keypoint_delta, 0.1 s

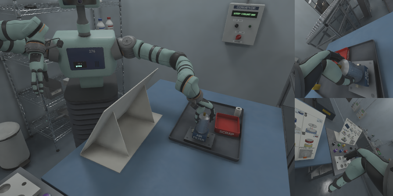R -372 321 632, 0 100 0, 19 0 -98, 81, tips 13 -10 103, 18 89 104, 3 89 105. L 251 491 667, 0 100 0, -96 -1 -27, 45, tips 14 -10 105, 21 -67 105, 6 -67 105. Base. Camera 1454, 1 50 86, 100 -2 0

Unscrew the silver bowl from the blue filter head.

R500500501 L500500500498500496504499507t500500500i500498500m500498500 B500500500
